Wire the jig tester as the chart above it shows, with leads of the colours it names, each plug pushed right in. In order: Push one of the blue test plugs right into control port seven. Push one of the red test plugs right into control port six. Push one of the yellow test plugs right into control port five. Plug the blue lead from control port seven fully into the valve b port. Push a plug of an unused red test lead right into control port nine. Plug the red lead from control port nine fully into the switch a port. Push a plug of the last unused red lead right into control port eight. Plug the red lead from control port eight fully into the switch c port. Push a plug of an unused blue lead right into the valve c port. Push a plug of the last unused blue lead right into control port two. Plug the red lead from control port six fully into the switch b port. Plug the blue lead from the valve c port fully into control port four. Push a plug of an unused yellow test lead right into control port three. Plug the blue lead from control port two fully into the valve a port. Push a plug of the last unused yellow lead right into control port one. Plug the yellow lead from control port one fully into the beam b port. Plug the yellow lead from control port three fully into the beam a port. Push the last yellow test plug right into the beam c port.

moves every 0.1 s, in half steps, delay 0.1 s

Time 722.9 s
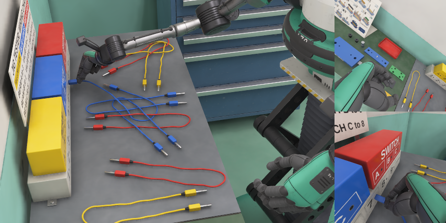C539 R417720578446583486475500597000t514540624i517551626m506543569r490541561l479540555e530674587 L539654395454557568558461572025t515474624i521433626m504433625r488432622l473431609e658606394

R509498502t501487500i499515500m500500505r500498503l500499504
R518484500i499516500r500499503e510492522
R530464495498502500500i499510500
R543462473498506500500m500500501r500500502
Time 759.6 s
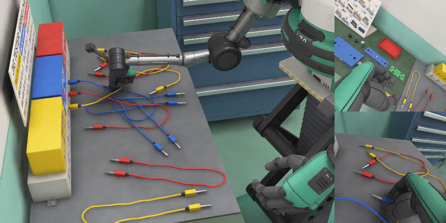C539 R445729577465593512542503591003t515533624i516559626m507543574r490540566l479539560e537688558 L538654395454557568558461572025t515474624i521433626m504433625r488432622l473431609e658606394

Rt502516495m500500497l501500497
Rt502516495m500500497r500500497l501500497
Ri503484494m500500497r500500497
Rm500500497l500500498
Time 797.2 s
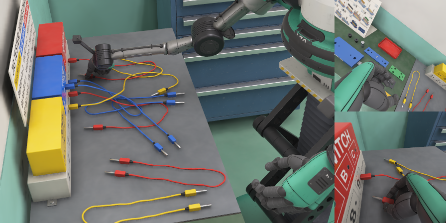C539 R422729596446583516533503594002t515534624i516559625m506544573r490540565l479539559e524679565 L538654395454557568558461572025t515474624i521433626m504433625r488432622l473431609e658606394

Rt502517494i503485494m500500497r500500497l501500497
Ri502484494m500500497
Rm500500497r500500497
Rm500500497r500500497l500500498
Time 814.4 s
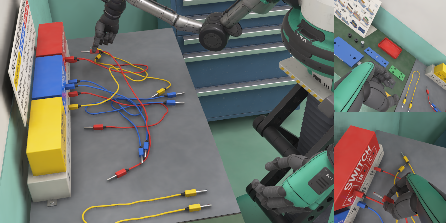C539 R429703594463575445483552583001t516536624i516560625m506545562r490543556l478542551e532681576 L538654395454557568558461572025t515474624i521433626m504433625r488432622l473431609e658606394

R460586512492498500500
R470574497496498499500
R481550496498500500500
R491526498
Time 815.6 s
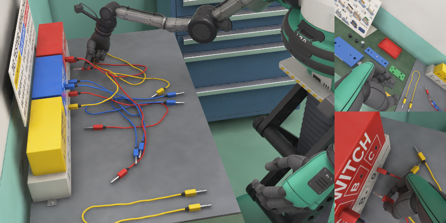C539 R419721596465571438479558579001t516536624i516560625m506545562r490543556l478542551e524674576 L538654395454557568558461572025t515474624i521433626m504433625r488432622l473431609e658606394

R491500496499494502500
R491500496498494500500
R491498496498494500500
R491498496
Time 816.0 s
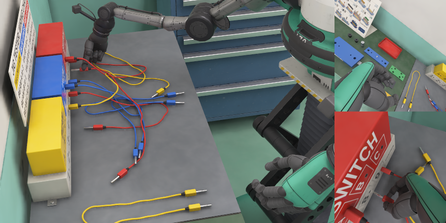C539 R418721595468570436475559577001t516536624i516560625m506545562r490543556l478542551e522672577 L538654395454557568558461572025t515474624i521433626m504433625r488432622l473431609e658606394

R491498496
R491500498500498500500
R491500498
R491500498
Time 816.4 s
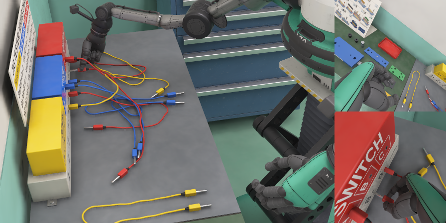C539 R416720595469569435473559576001t516536624i516560625m506545562r490543556l478542551e520670577 L538654395454557568558461572025t515474624i521433626m504433625r488432622l473431609e657606394

R493500498
R491498498
R491498498
R489498498
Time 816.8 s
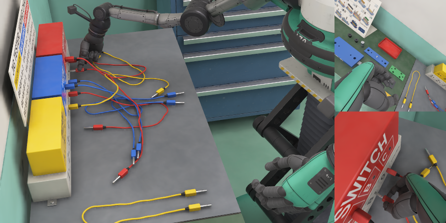C539 R414721594469569435473559576002t516536624i516560625m506545562r490543556l478542551e518668577 L538654395454557568558461572025t515474624i521433626m504433625r488432622l473431609e658606394

R489500498
R487500499
R487498497
R486498495
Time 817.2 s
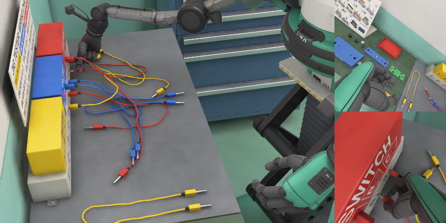C539 R413721594469569435473559576002t515536624i516560625m506545562r490543556l478542551e515665576 L538654395454557568558461572025t515474624i521433626m504433625r488432622l473431609e657606394

R488498495
R493500498
hold
R498498499500500502500
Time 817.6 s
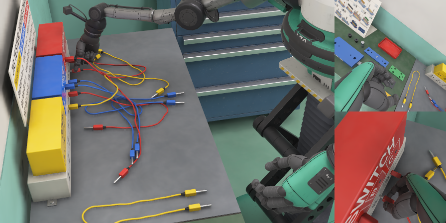C539 R411721594469570435473559576002t516536624i516560625m506545562r490543556l478542551e514662576 L538654395454557568558461572025t515474624i521433626m504433625r488432622l473431609e658606394

hold
hold
Rt501509497i501490497
Rt500502500i500498500
Rt500499500i500501500
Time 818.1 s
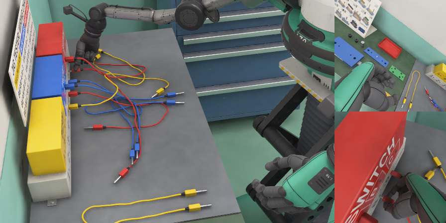C539 R411721594468570435473559576002t516536624i516560625m506545562r490543556l478542551e514663576 L538654395454557568558461572025t515474624i521433626m504433625r488432622l473431609e657606394

Rt500499500i500501500
Rt500498500i500502500
Rt500498500i500502500
hold
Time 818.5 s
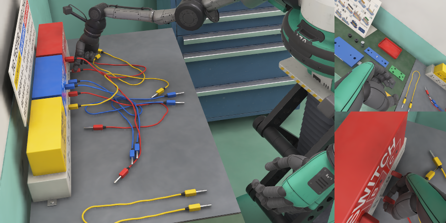C539 R411720594468569435473559576005t515534624i515563625m506545562r490543556l478542551e514663576 L538654395454557568558461572025t515474624i521433626m504433625r488432622l473431609e658606394

R500500500
Rt501497500m500499503r500498502l500499502
Rt500497500m500499504r500497504l500499503
Rm500499508r500498507l501498506
R502500500m500500505r500499504l500500504
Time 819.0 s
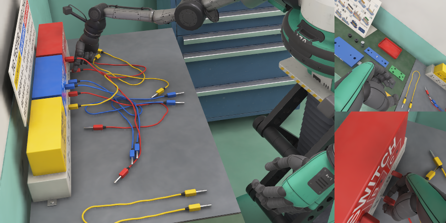C539 R411720594468569435473559576009t515531624i516564625m506544564r490541558l478541552e514662576 L538654395454557568558461572025t515474624i521433626m504433625r488432622l473431609e657606394

R508500500500504502500m500500503l500500502
R519502504499510506500m500500502r500500502l500500502
R530502505497516513500m500500502r500499503
R536502506497520515500m500500502r500500502
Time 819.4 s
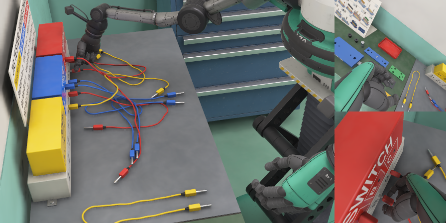C539 R412721594465569437474558577009t515530624i516564625m506544570r490540562l478540556e517667576 L538654395454557568558461572025t515474624i521433626m504433625r488432622l473431609e657606394

R532502505497518513500m500500502r500500502l501500502
Rm500500502
R504500501m500500502r500500502
Rm500500502r500500501l500499501
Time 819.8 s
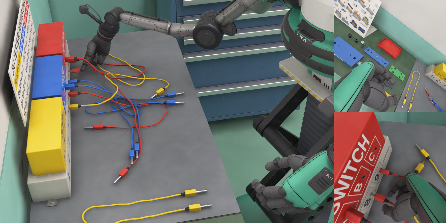C539 R417721595453565440478557579009t515530624i516564625m506544572r490540565l479540559e527679574 L538654395454557568558461572025t515474624i521433626m504433625r488432622l473431609e658606394

Rt500504500i500496500
Rt500505500i500495500
Rt500505500i500495500
Rt500505500i500495500
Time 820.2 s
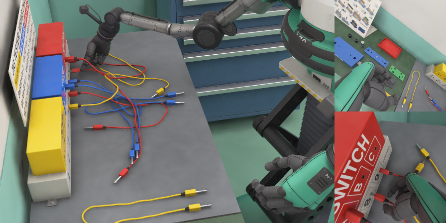C539 R417721594453565440478557579005t515532624i516562626m506543574r490540566l478539560e527679574 L538654395454557568558461572025t515474624i521433626m504433625r488432622l473431609e658606394

Rt500504500i501495500
Rt500504500i501495500
Rt500505500i501494500
Rt500503499i500496499
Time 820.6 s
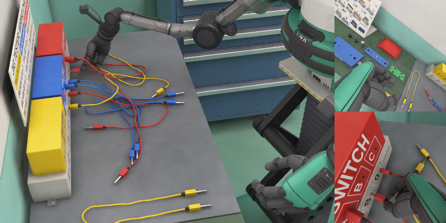C539 R417721594453565440478557579000t515537625i516556626m506543574r490540566l478539560e527678574 L538654395454557568558461572025t515474624i521433626m504433625r488432622l473431609e658606394

Rt500509497i501490496m500500499r500500498l501500499
Rt501516495i503483494m500500497r500500497l501500497
Rt501511497i502489496
R498500499t500510498i501491497m500500497r500500497l501500497
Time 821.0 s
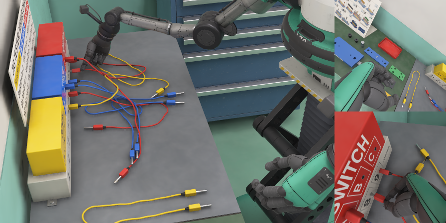C539 R417721595453565440478557579000t515539625i517554626m506544572r490540564l479539558e527678574 L538654395454557568558461572025t515474624i521433626m504433625r488432622l473431609e657606394

R493500498i501490497m500500497r500500497l501500497
R489500497t501510497m500500497
R486500495m500500497r500501497l500501498
R483500496500500502500t502510497i502489497m500500497
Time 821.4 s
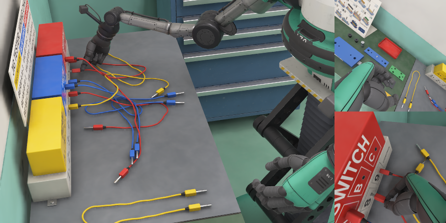C539 R417721595453565440478558579000t514539625i516555626m506544569r490540561l479539555e527678574 L538654395454557568558461572025t515474624i521433626m504433625r488432622l473431609e657606394

R480498495
R478498493m500500499r500501499l500501500
R476498494m500500501r500501500
R473498492t503512497r500501501
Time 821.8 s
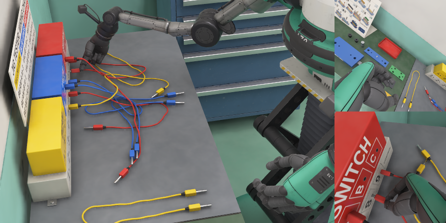C539 R416721595453565440478557579000t513538625i516552626m506544566r490541559l479540554e525677574 L539654395454557568558461572025t515474624i521433626m504433625r488432622l473431609e657606394

R478500493i502491497l500500501
R480500493m500500501
R482498492
Rt503514497i502491497
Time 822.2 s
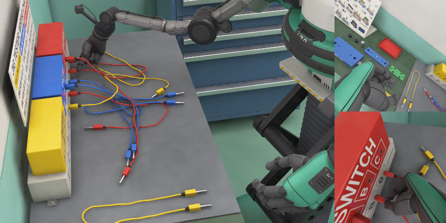C539 R413721595453565440478557579000t513538626i517551625m506544567r490542560l478541555e523674574 L538654395454557568558461572025t515474624i521433626m504433625r488432622l473431609e657606394

hold
hold
hold
R493500496t503513496i501491497l501499500
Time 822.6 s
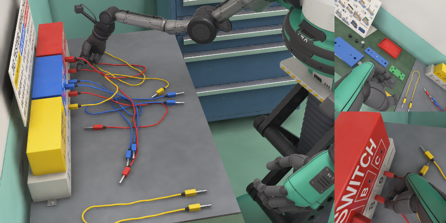C539 R413720595453565440478557579000t513538626i517551625m506544568r490542560l478541555e522674574 L539654395454557568558461572025t515474624i521433626m504433625r488432622l473431609e658606394

R502500500500500500500t503505498i500499499m500500502r500500502l500500501
R504502499t502494499i498511501m500500505r500499505l500500502
R508500498t501487499i498514500m500500506l500500503
R525486502500498502500t501487499i498519500r500499503l500500502
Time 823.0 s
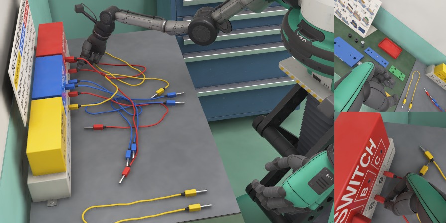C539 R414720595453565440478557579000t515537625i517551626m506543571r490541563l478540556e523675574 L538654395454557568558461572025t515474624i521433626m504433625r488432622l473431609e658606394

R543468506t500491499i498519498r500500502l500500502e544532512
R544434510505492505500t500497499i499508499l500500501
R538410503508484506500i500501500
R530408478510478508500i500496500l501499501
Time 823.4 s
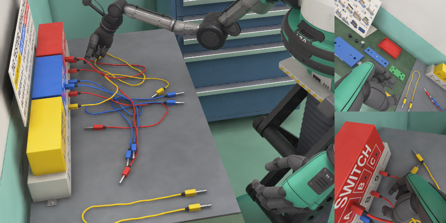C539 R422709596455566440472554580015t515526624i515570625m506544574r490541566l478540558e532681577 L538654395454557568558461572025t515474624i521433626m504433625r488432622l473431609e658606394

R528422446510478506500i500497500
R533450416508478506500
R538474400508478508500
R540490395510478508500
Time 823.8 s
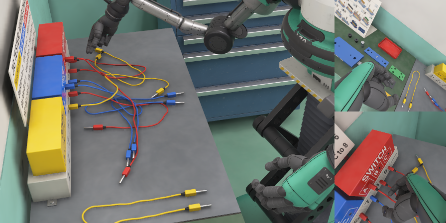C539 R428698584460568439460547578014t515526624i515567625m506544574r490541566l479539559e536684576 L538654395454557568558461572025t515474624i521433626m504433625r488432622l473431609e658606394

R540494394510478508500
R540498395508478508500
R540498394508478508500e543522481
R540498395508480508500
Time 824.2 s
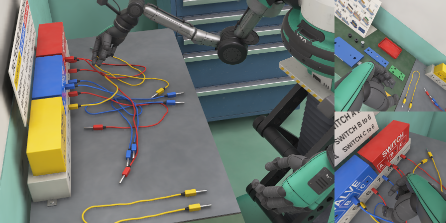C539 R437698563465570438446539575014t515526624i515567625m506544574r490541566l479539559e545690570 L538654395454557568558461572025t515474624i521433626m504433625r488432622l473431609e658606394

R540498395508480508500
R542498393508478506500
R540496394510478506500e526508488
R540496394510478508500e519502512
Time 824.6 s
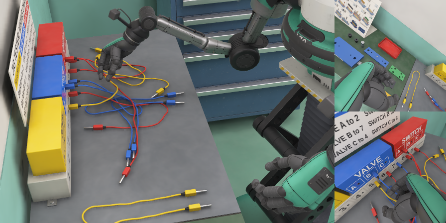C539 R446698538471573439433530568014t515526624i515567625m506544574r490541566l479539559e554694565 L538654395454557568558461572025t515474624i521433626m504433625r488432622l473431609e658606394

R540498394508478508500e514500515
R540498395508478508500e510504498
R540498395508480508500e508506482
R540498394508480508500e505504476
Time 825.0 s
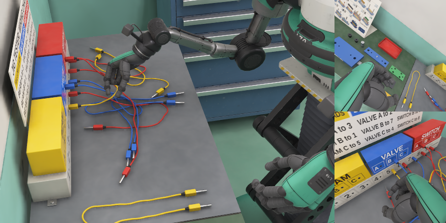C539 R454698520474576440423522560014t515526624i515567625m506544574r490541566l479539559e556695567 L538654395454557568558461572025t515474624i521433626m504433625r488432622l473431609e658606394

R540498392508478508500e494500485
R538506392508478508500e483496496
R537522396510478506500e484496494
R527544407510478506500e493500487
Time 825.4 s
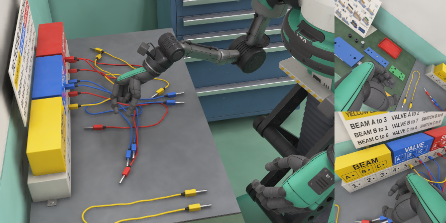C539 R462699498478579442414513550014t515526624i515567625m506544574r490541566l479539559e556695564 L538654395454557568558461572025t515474624i521433626m504433625r488432622l473431609e657606394

R517564420510478508500e503502485
R508584438508480508500e504502493
R499588455508482506500
R495580472505486505500
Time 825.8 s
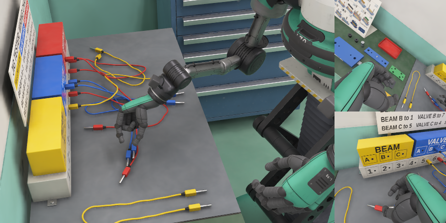C539 R465713483483582445407506537014t515526624i515567625m506544574r490541566l479539559e555695561 L538654395454557568558461572025t515474624i521433626m504433625r488432622l473431609e657606394

R494560483503492503500
R496532493
R498510499
hold
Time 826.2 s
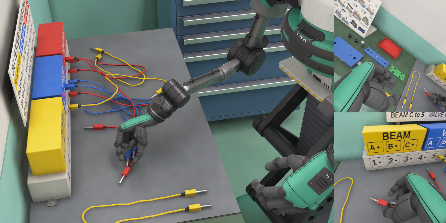C539 R464723480484583446406503533014t515526624i515567625m506544574r490541566l479539559e555695560 L538654395454557568558461572025t515474624i521433626m504433625r488432622l473431609e658606394

hold
R500500502
hold
R500500502
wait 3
R493506487515500494500e470494485
R488514476528500489500e440484471
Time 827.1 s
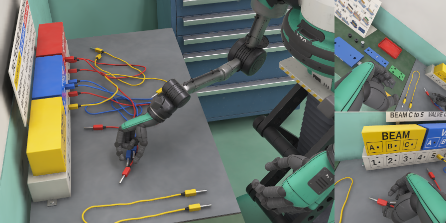C539 R464724481484582446406503533014t515526624i515567625m506544574r490541566l479539559e555695560 L538654395454557568558461572025t515474624i521433626m504433625r488432622l473431609e658606394

R487518472532500488500e438482464
R493522479526500490500e450482471
R499520486515500494500e467488483
R499514494e479492499
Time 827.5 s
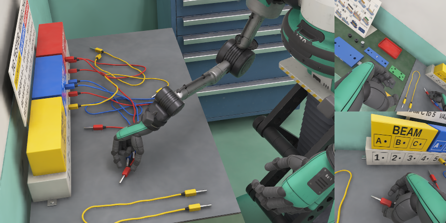C539 R462728477490592463406504534014t515526624i515567625m506544574r490541566l479539559e544692554 L538654395454557568558461572025t515474624i521433626m504433625r488432622l473431609e657606394

R500510500e491496504
R500504500
hold
hold
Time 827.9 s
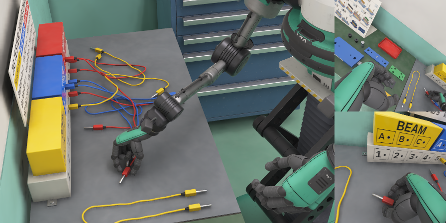C539 R462730476490593465406503534014t515526624i515567625m506544574r490541566l479539559e542691554 L538654395454557568558461572025t515474624i521433626m504433625r488432622l473431609e658606394

R500500500t500503500i500496500
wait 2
Rt500503500i500496500
Ri500496500
Rt500503500
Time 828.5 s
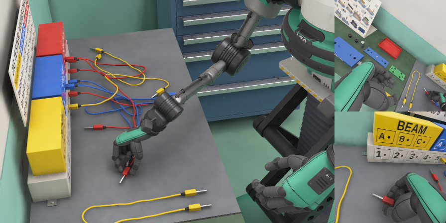C539 R462730476490593465406503534009t515529624i515563625m506544574r490541566l479539559e542691554 L538654395454557568558461572025t515474624i521433626m504433625r488432622l473431609e658606394

Rt500503500i500496500
Ri500496500
Rt500503500i501496500
Ri500497499
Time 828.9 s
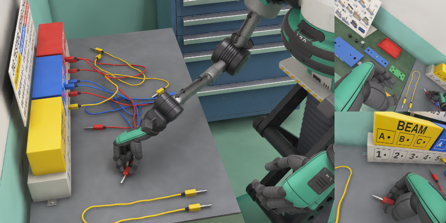C539 R462730476490593465406503534004t515532624i516559626m506544574r490541566l479539559e542691554 L538654395454557568558461572025t515474624i521433626m504433625r488432622l473431609e658606394

Rt501509497i502491496m500500498r500500497l500500498
Rt502515495i503485494m500500497
Rt502516494i503485494l501500497
Ri502485494m500500497r500500497
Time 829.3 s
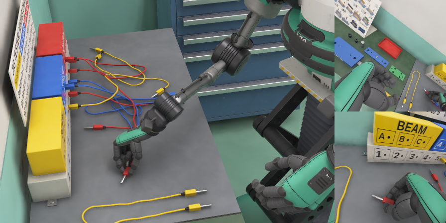C539 R462730476490593465406503534002t515534624i517557625m506544572r490541564l479539557e542691554 L538654395454557568558461572025t515474624i521433626m504433625r488432622l473431609e658606394

Rm500500497l501501498
Rm500500497r500500497l500500498
Rm500500497r500500497l500500498
hold
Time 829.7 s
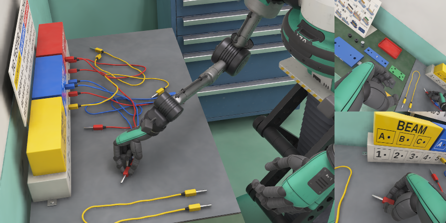C539 R462730476490593465406503534002t515534623i516557625m507544569r491540561l479540555e542691554 L538654395454557568558461572025t515474624i521433626m504433625r488432622l473431609e658606394

Rm500500497r499500497l500500498
hold
Rm500500497r500501498l500501498
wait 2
R514474505500506500500m500501498r499501499l500501499
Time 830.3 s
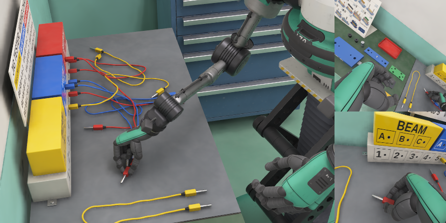C539 R462730476490593465406503534002t515534623i516557625m507544565r490541557l479540552e542691554 L538654395454557568558461572025t515474624i521433626m504433625r488432622l473431609e658606394

R528450514500510500500
R541432533500516500500
R546428555502518500500r500501499
R549428573502520500500
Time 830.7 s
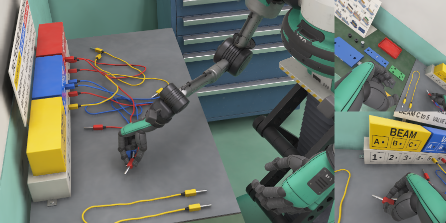C539 R468720481487593466409503542002t515534623i516557625m507545563r490542557l478541551e546693557 L538654395454557568558461572025t515474624i521433626m504433625r488432622l473431609e658606394

R545432582502520500500e524504550
R539442591500520500500e523500554
R530448598500520500500e524498556
R521458604502522500500e526496557
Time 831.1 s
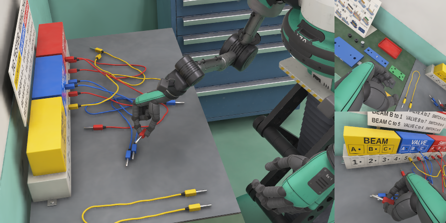C539 R476708495483593468415503552002t515534623i516557625m507545563r490542556l478541551e550693565 L538654395454557568558461572025t515474624i521433626m504433625r488432622l473431609e658606394

R510466609502522500500e524492558
R498476612502520500500e525488560
R489482614502520500500e526486557
R485486615502520500500e527484553
